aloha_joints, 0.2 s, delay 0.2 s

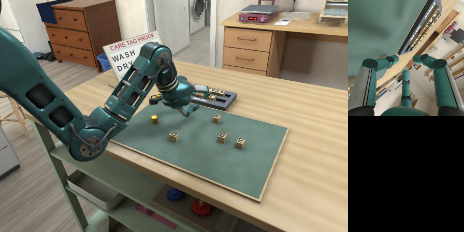R joints 20 13 116 -2 -112 -13, 543 -155 90, 82 -18 -55, 56 0 83, 38, tips 0 -27 152, 23 14 152, -24 14 152. Torso joints 689. Base. Camera -90 -481 494, 69 46 -55, 52 -85 -6
[0.348, 0.221, 2.031, -0.039, -1.950, -0.231, 0.26, 0.000, -0.027, 0.152, 0.023, 0.014, 0.152, -0.024, 0.014, 0.152, 0.689, 0.000, 0.000, 0.000]

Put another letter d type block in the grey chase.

[0.358, 0.188, 2.120, -0.352, -1.943, -1.192, 0.26, 0.000, -0.027, 0.152, 0.023, 0.013, 0.152, -0.023, 0.014, 0.152, 0.689, 0.000, 0.000, 0.000]
